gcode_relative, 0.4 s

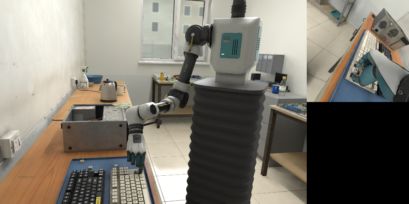R 432 -236 42, 0 -1 -100, 77 63 0, 15, tips 15 25 124, 16 66 124, 6 43 71, -10 41 64, -22 39 58. Base. Camera 1149 237 529, -84 -49 -24, -51 86 3

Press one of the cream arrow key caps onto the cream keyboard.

G91 G1 X-4.6 Y-5.6 Z10.1 A0.0 B0.0 C0.0 S15.4
M100 (index) 0.2 -5.0 -0.1
M100 (middle) -0.1 -0.1 2.1
